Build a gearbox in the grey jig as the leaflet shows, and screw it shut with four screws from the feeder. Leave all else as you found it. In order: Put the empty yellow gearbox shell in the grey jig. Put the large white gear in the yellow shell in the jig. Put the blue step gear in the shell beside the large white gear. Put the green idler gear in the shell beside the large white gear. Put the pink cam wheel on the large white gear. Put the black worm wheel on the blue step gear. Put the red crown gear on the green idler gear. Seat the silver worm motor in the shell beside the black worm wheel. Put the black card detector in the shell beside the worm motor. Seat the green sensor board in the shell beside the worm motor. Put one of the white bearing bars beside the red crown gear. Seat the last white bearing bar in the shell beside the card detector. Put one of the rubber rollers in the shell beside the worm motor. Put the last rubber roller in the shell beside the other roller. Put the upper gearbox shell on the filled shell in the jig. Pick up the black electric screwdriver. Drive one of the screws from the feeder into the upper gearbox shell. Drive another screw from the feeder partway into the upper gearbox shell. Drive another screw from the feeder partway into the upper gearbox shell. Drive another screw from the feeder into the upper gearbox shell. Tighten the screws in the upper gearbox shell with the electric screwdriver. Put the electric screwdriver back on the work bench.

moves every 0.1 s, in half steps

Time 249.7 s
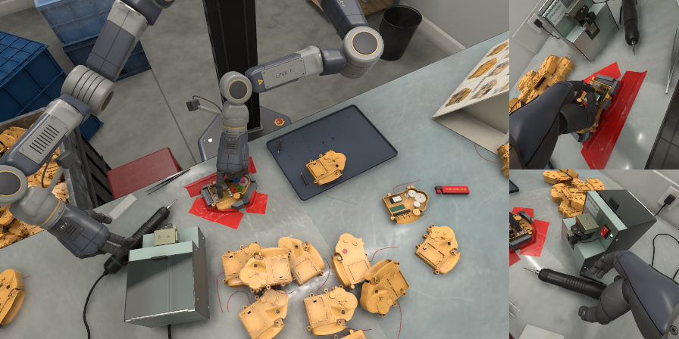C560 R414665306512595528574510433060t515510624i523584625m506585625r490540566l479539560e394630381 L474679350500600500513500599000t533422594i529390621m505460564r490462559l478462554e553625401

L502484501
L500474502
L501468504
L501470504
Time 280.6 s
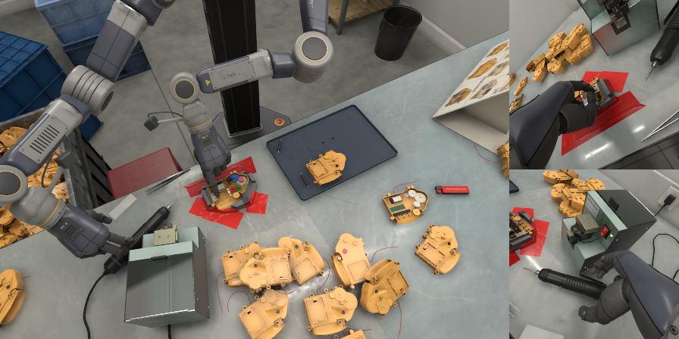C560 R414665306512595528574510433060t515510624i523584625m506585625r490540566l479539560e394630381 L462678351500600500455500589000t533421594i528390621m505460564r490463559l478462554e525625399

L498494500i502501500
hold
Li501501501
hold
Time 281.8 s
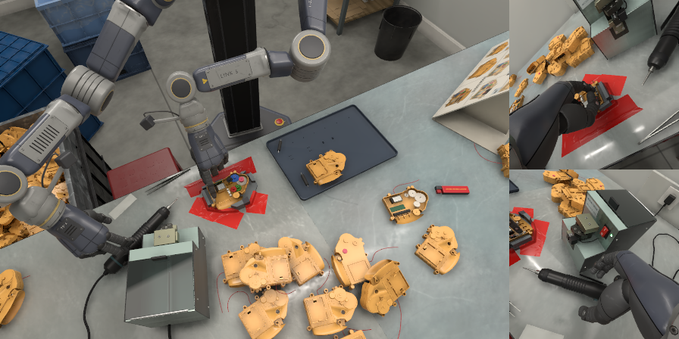C560 R414665306512595528574510433060t515510624i523584625m506585625r490540566l479539560e394630381 L460677350500600500455500589000t533421594i529390621m505460564r490463559l478462554e523624398

hold
L500500502
Li500501501
hold
L500498502i499502501
L500496502
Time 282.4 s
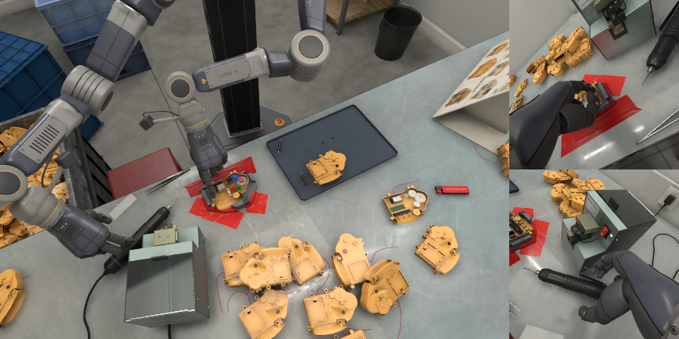C560 R414665306512595528574510433060t515510624i523584625m506585625r490540566l479539560e394630381 L460677350500600500455500589000t533421594i529390621m505460564r490463559l478462554e523624398

L500492502
L502490501
L502490501i500499500
L500492502
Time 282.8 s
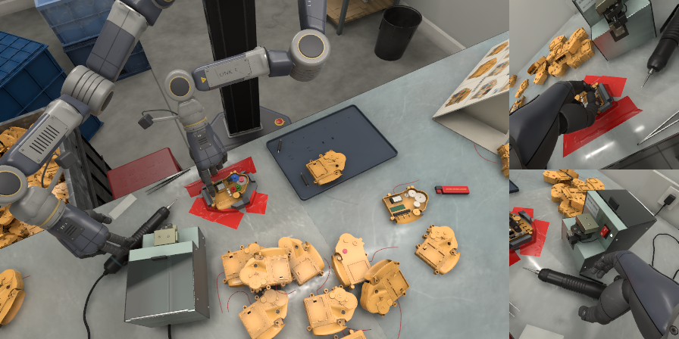C560 R414665306512595528574510433060t515510624i523584625m506585625r490540566l479539560e394630381 L460675350500600500455500589000t533421594i529391622m505460564r490463559l478462554e523623398

L500492502
hold
hold
hold
L501492504
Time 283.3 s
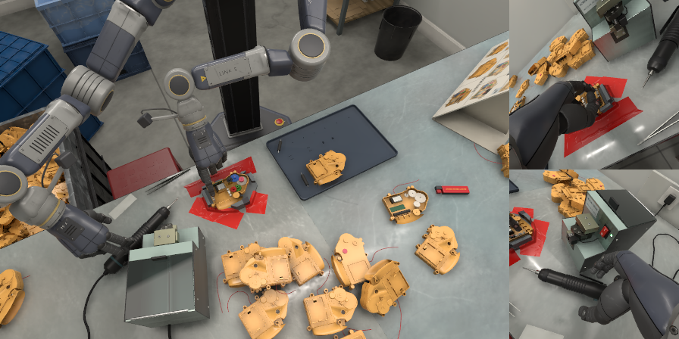C560 R414665306512595528574510433060t515510624i523584625m506585625r490540566l479539560e394630381 L460674350500600500455500589000t533421594i529390621m505460564r490463559l478462554e523623398

L501488504
L502488501
L502488501
hold
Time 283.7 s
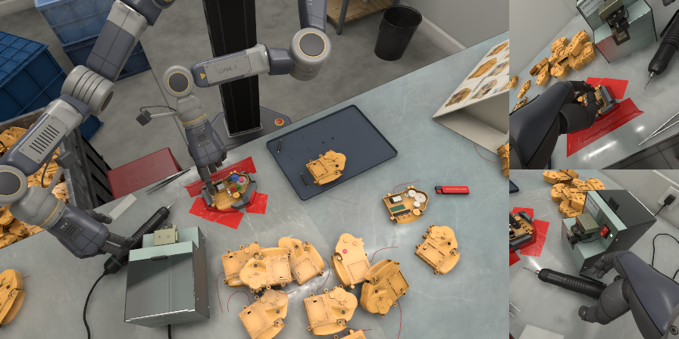C560 R414665306512595528574510433060t515510624i523584625m506585625r490540566l479539560e394630381 L460672350500600500455500589000t533421594i529390622m505460564r490463559l478462554e523622398

hold
hold
Lt499502502i499500500
Lt499516517i496501501m500500502
Lt494544530i491502502m500499505r500500501l500500501
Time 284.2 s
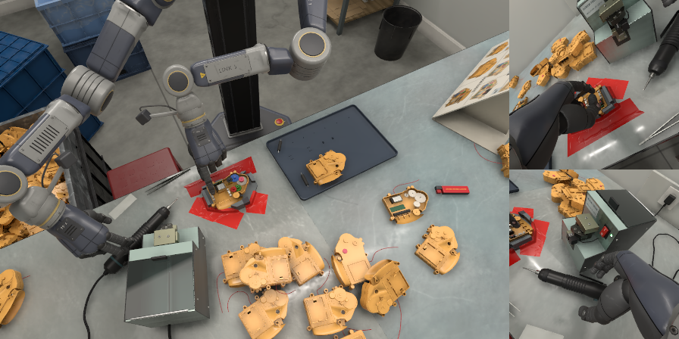C560 R414665306512595528574510433060t515510624i523584625m506585625r490540566l479539560e394630381 L460672350500600500455500589000t532429604i526390622m505460565r490463559l478462554e523622398

Lt489570528i490504502m501498507r500499503l501499503
Lt486571514i491504501m501499506r500498506
Lt487553501m501498505l501500502
Lt492528496m500498504l500500502
